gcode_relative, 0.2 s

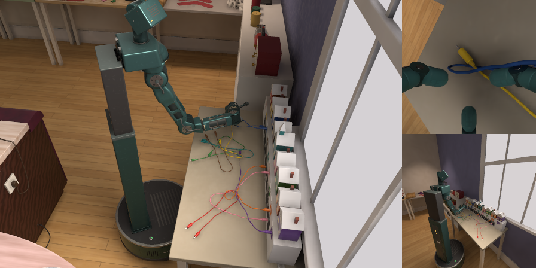R 541 110 58, 20 54 -81, -30 -76 -58, 52, tips 0 -34 139, 30 17 139, -30 17 139. Base. Camera -167 -1268 1309, 26 69 -67, 94 -34 2

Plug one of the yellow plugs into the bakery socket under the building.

G91 G1 X-12.5 Y-9.6 Z1.3 A-0.5 B-0.5 C-1.8 S52.2
